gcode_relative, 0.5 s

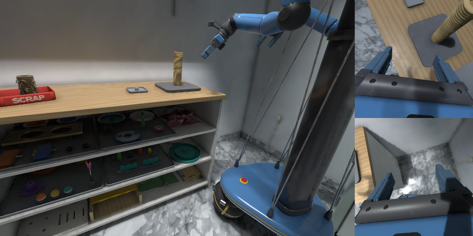R 421 -68 1058, 61 8 -79, 14 -99 0, 94. L 339 378 978, 21 61 -77, 94 -33 0, 94. Base. Camera -596 768 996, 90 -24 -37, -24 -97 4

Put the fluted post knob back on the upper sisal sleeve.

M100 (base) 5.4 -21.7 0.0
